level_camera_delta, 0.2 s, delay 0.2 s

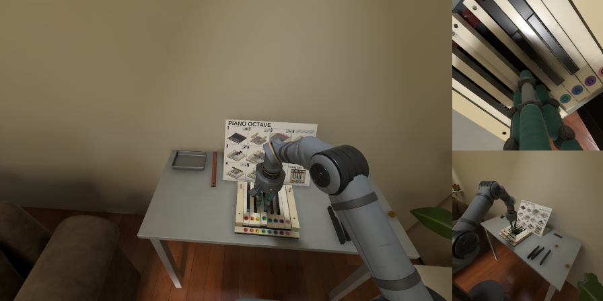R 156 737 491, -1 100 1, 100 1 -9, 21. Base. Camera 800, 0 67 75, 100 0 0

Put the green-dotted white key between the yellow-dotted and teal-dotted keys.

R500503500500500500493 B500500500
